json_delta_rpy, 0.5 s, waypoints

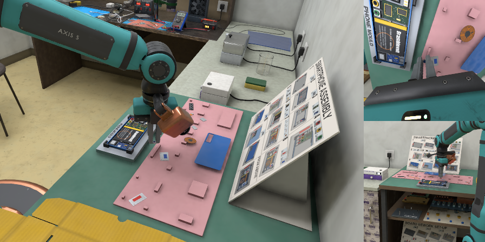R 522 265 48, 1 0 -100, 87 50 1, 9. Camera 749 -311 523, -21 81 -55, 95 31 9

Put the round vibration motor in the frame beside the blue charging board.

{"arm": {"position": {"x": -60.4, "y": -28.8, "z": -6.7}, "rotation": {"roll": 0.0, "pitch": 0.1, "yaw": 0.8}, "grip": 0.07}}
